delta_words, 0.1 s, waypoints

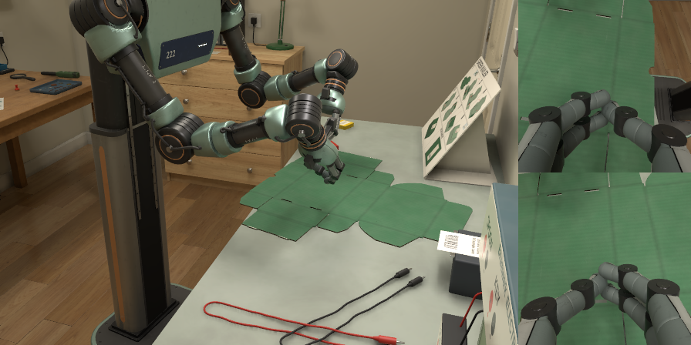R 164 509 1128, 31 79 53, 83 4 -55, 0, tips 0 -6 144, 12 3 146, -12 3 146. L 164 510 1360, -31 79 -53, -89 -5 46, 0, tips 0 6 145, 12 -3 146, -12 -3 146. Base. Camera 601, 0 41 91, 100 0 0

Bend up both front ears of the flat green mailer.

R down 19 tipaway 0t500501499i500499499m500499499 L down 18 ccw 1 open 1t500499499i500502500m500502500 B501500500
